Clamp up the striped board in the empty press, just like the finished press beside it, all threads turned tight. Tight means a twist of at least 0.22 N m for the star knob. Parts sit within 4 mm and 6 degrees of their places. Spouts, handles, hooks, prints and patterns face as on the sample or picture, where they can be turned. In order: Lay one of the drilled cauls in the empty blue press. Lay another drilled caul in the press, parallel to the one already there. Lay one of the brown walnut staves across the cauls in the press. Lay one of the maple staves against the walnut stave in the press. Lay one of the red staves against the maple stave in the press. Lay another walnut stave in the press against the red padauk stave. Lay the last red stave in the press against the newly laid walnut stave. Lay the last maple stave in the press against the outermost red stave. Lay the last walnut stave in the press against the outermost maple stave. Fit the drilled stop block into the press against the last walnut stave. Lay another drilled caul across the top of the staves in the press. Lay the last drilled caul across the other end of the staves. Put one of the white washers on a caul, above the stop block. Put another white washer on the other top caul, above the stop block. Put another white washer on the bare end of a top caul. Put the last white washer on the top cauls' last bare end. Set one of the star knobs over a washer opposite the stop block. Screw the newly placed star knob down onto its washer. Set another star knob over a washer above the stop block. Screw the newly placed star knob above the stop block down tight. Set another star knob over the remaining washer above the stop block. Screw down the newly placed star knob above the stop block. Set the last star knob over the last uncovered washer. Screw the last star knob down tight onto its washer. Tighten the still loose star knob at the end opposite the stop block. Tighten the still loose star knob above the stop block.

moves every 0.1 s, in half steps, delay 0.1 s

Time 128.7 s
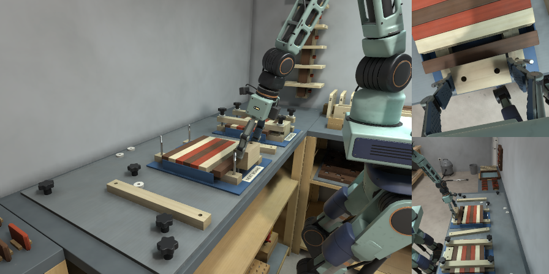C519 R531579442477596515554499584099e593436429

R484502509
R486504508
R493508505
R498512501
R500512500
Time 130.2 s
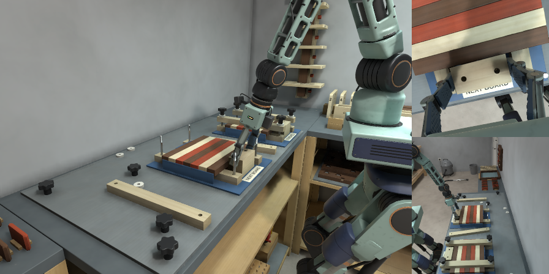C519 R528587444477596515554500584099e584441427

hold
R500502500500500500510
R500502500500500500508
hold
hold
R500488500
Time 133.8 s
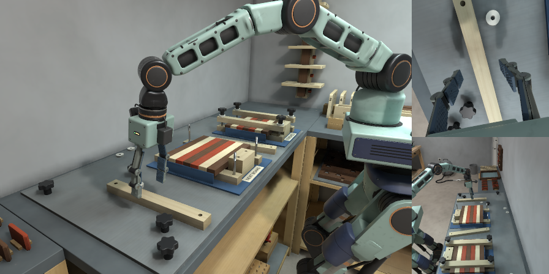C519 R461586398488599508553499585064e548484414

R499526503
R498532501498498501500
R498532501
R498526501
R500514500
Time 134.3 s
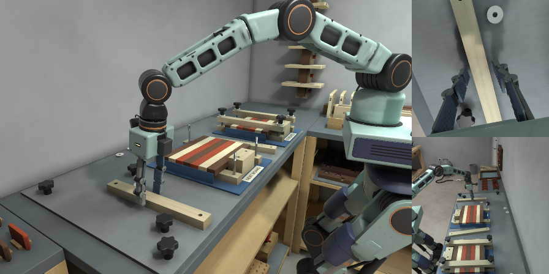C519 R461594398488599507552500585051e546488414

hold
hold
hold
R500500500500500500460
R500500500500500500460
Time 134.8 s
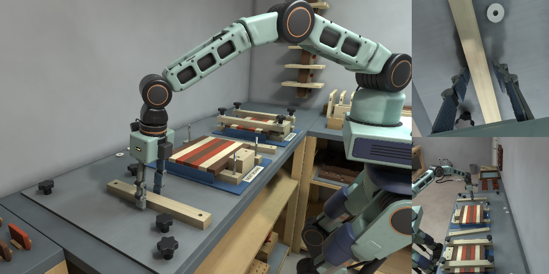C519 R461595398488599507552500585051e546488414

R500500500500500500460
R500500500500500500460
hold
hold
R500498500
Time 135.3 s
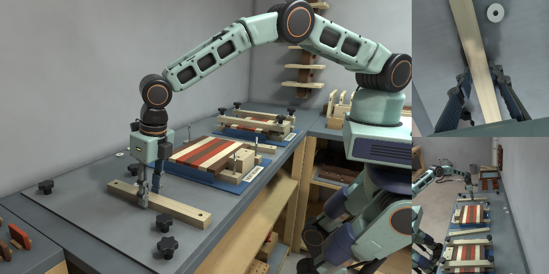C519 R461595398488599507552500585034e546488414

R502482504
R505464511
R518446533
R530440555499502498500
R536438569
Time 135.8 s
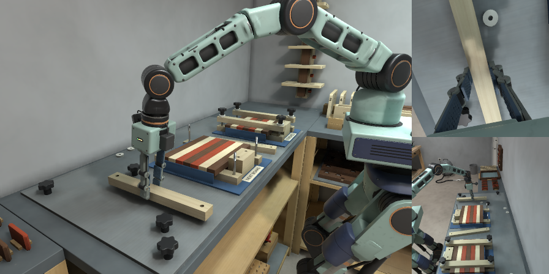C519 R463588401487599507552500585034e549481416

R540444574
R544448577
R542448578502502499500
R542450578
R542452578
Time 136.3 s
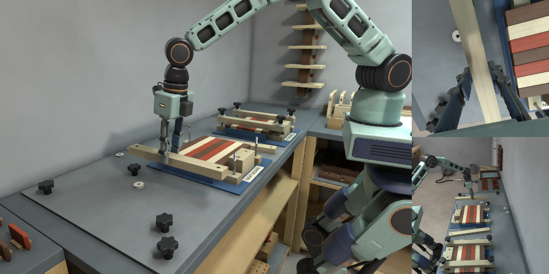C519 R474572424487599507554501584034e561458429

R543456582
R542462578
R534480566501502497500
R527498549
R514516529
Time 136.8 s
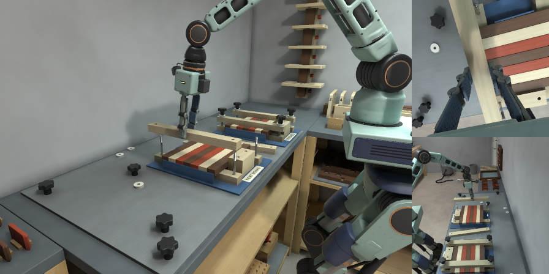C519 R485563444488599507554500584034e570449438

R504522509
R501516502500500500500
hold
R500498500
hold
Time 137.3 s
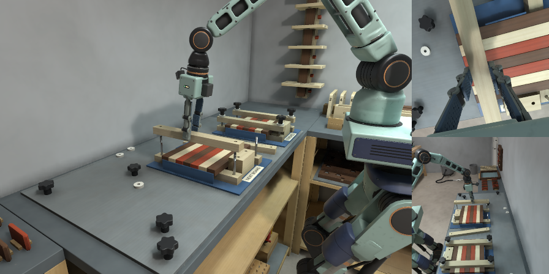C519 R487566446488599508554500584034e569450438

hold
hold
R499506498
R499514498
R502516499
R502512499
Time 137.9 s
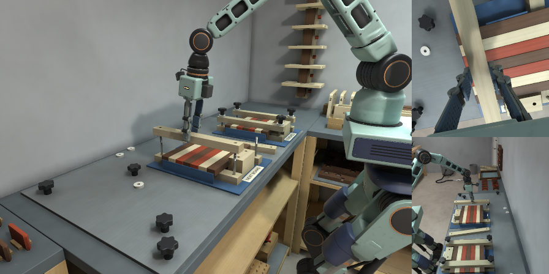C519 R486568446488599508554500584034e568450438

R500506500
hold
hold
hold
R500516500
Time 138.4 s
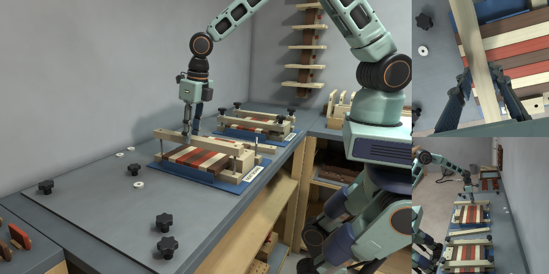C519 R486569446488599508554500584034e568451438

R500536500
R500548500
R500546500
R502532499
R502518499
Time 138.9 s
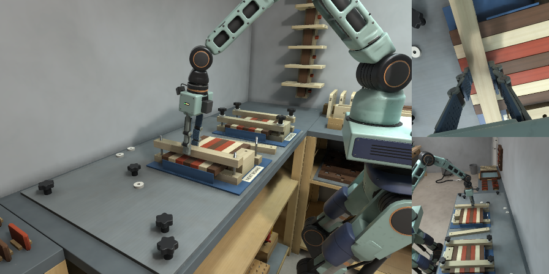C519 R486580446489599508554500584034e564455438

R500506500
hold
hold
R500502500500500500510
hold
hold
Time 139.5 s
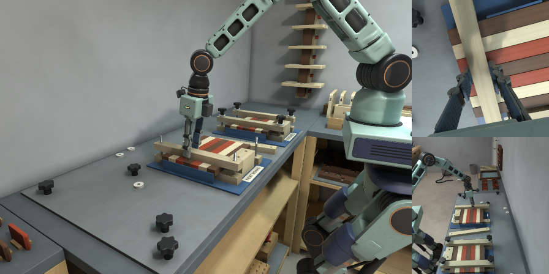C519 R486581446488599508554500584034e563455438

hold
R500496500
R500480500
R503462503
R511454515498498501500
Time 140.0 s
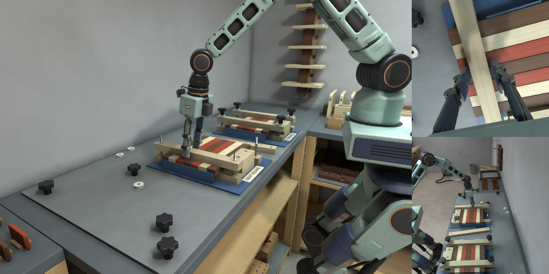C519 R486579446488599508554500584044e565454438

R520458533499498498500
R535472557498496496500
R547486576498494494500
R554498586497494493500
R554506586497494493500
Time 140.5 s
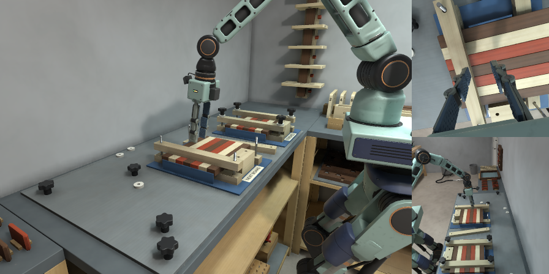C519 R494571457490599506552500586044e571448444

R554512586498496494500
R551512585498496494500
R550512583498494494500
R553516584498494494500
R554516586498496494500
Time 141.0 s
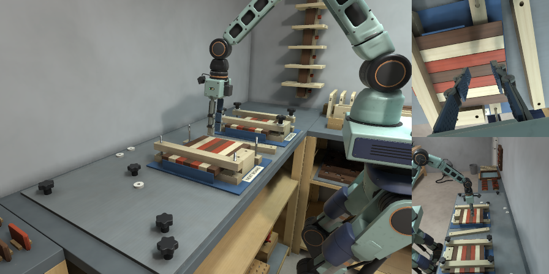C519 R508573481495600502547500588044e576446457

R552518582498496494500
R550522581500494494500
R544524573500494494500
R529526548
R515524526
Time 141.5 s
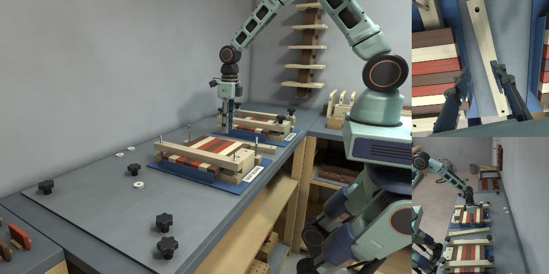C519 R523579504500600500542500591044e578450471

R506516508
hold
R500500500500500500500
hold
hold
R497516499500500500507
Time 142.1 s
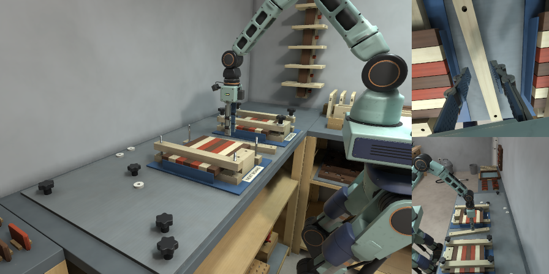C519 R524582506500600500542500591044e577451472

R498534501
R500548500
R500550500
R500540500
R500526500
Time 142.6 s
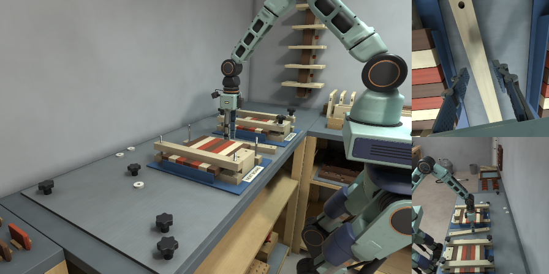C519 R524593506500600500542500591051e572456475

R502512499
R500504500
hold
hold
R500500500500500500460
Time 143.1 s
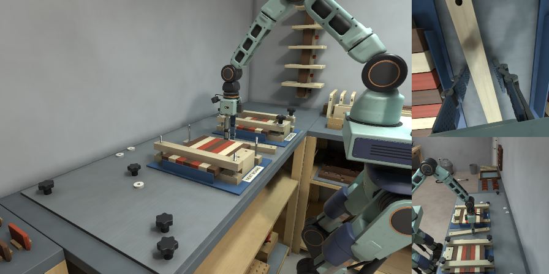C519 R524595506500600500542500591051e572457476

R500500500500500500460
R500500500500500500460
R500500500500500500461
hold
hold
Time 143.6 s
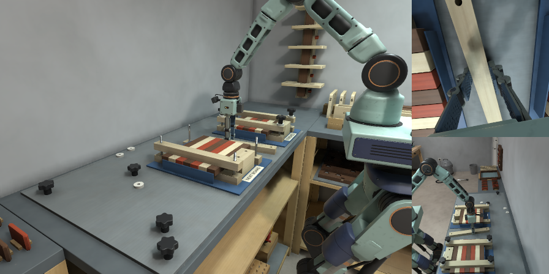C519 R524595506500600500542500591034e572457476

R500496500
R497478497
R494456492
R482434479500504500500
R473418468500506500500
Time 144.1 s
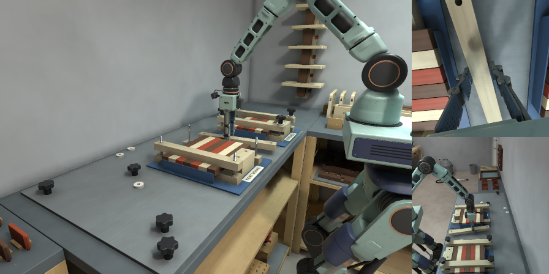C519 R522587504500600500543500590034e574453472

R465410458502508499500
R462416451499508498500
R458426446499510498500
R452436442500510500500
R454460443500510500500
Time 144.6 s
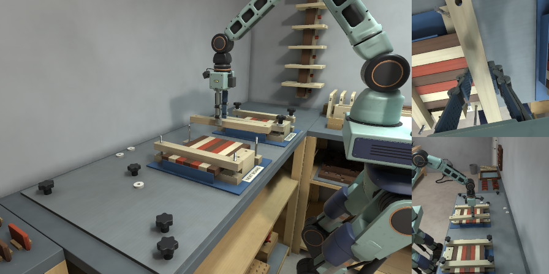C519 R511565491500600501551499586034e578446460

R463488453498508501500
R478512473498504501500
R492524491
R500518500
hold
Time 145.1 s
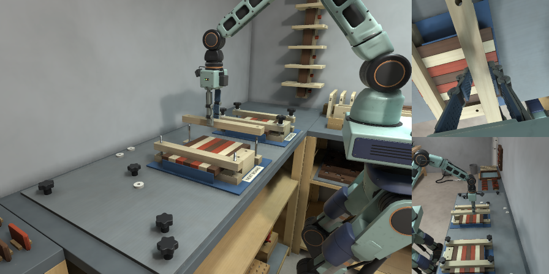C519 R506567484500600500554500584034e575448458

R500498500
hold
R500500500
R500506500
R500514500499502498500
R500516500
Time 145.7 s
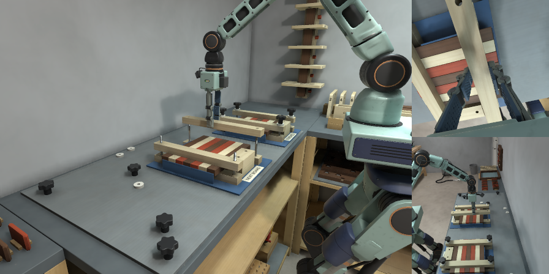C519 R506568484500600500555500584034e574448458

R500512500
R502506499
hold
hold
hold
